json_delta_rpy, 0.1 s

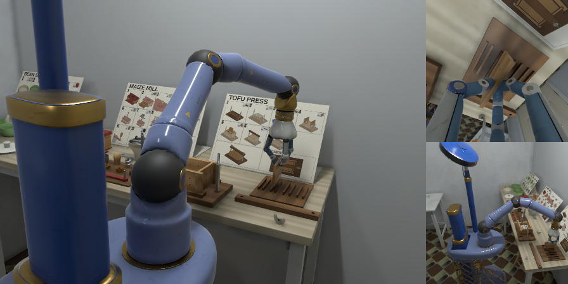R 619 -48 952, 0 0 -100, 16 -99 0, 2, tips 0 -13 143, 5 5 141, -5 5 142. Base. Camera -472 -459 1363, 81 50 -29, 54 -84 4

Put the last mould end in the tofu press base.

{"arm": {"position": {"x": -6.5, "y": 11.0, "z": 13.1}, "rotation": {"roll": 0.0, "pitch": -0.1, "yaw": 6.1}, "grip": 0.17, "middle": {"middle_x": 0.5, "middle_y": 0.4, "middle_z": -0.9}}}
